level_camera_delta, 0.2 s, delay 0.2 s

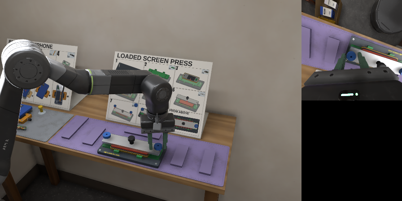R 8 621 710, 0 100 0, -100 0 -7, 38. Base. Camera 677, -1 52 85, 100 3 0

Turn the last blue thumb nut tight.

R500500500500401500500 B500500500
